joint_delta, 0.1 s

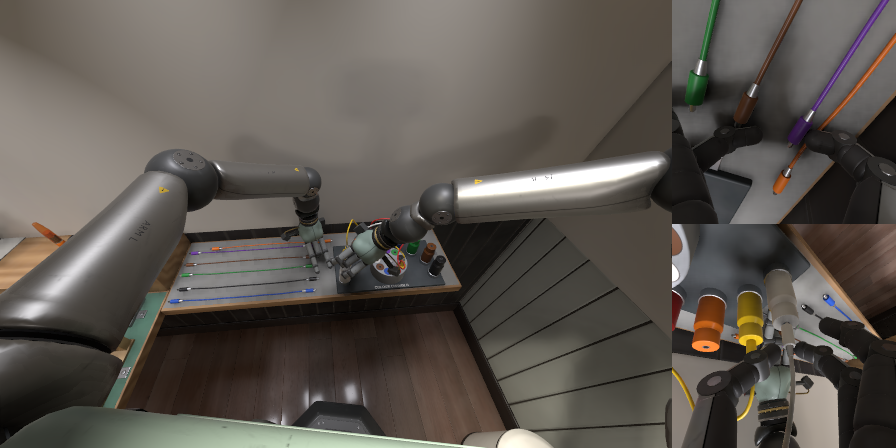R joints 106 31 -123 114 -30 -4 22, 516 4 979, 20 51 -84, -86 51 10, 12, tips 0 -12 144, 23 40 146, 0 17 146, -23 40 146. L joints 92 11 -126 63 -58 16 -3, 635 135 852, 1 0 -100, 85 52 1, 36, tips 0 27 128, 23 -101 131, 0 -26 130, -23 -102 129. Torso joints 785. Base. Camera 136 6 1513, 69 6 -72, 8 -100 0

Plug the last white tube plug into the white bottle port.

R500499499500500499500513t500496501i500500500m500509501r500501500 L498499500496501502498501t500500501i500497497m500500500r500500500 B500500500
